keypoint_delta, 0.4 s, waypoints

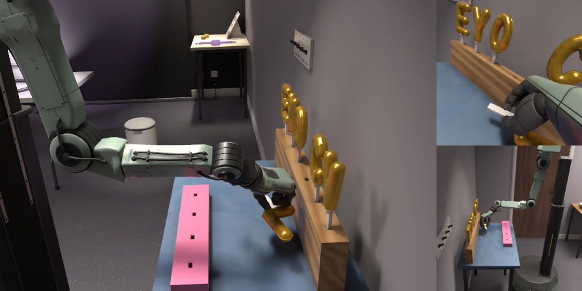R 125 574 931, 4 95 32, 94 -15 31, 10, tips 19 42 149, 30 71 150, 8 71 150, -13 50 68. Base. Camera 670, -2 39 92, 100 4 0

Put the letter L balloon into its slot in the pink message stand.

R451458544568502458542499461t503524491i498489496m499488495r499502499 B500500500
